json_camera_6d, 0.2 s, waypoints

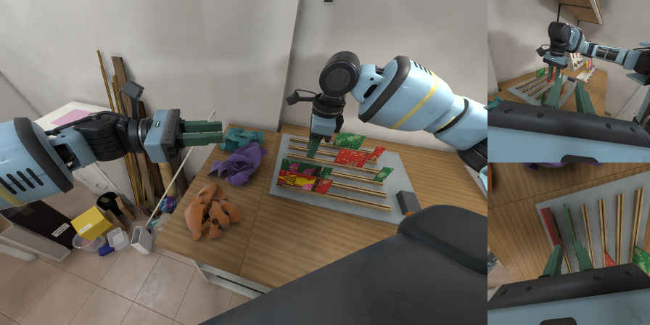R 194 -38 522, -1 69 72, 29 -69 66, 26. L -55 -62 367, 99 -7 12, 13 72 -68, 26. Base. Camera 509, 0 -68 -73
{"right": {"position": [0.194, -0.038, 0.522], "rotation": [-0.956, -0.219, 0.196, 0.294, -0.690, 0.662], "gripper": 0.026}, "left": {"position": [-0.055, -0.062, 0.367], "rotation": [0.041, -0.686, -0.727, 0.130, 0.725, -0.677], "gripper": 0.026}, "base": [0.000, 0.000, 0.000]}

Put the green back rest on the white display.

{"right": {"position": [0.199, -0.025, 0.545], "rotation": [-0.961, -0.199, 0.189, 0.275, -0.701, 0.658], "gripper": 0.026}, "left": {"position": [-0.055, -0.062, 0.367], "rotation": [0.041, -0.686, -0.726, 0.130, 0.725, -0.677], "gripper": 0.026}, "base": [0.000, 0.000, 0.000]}
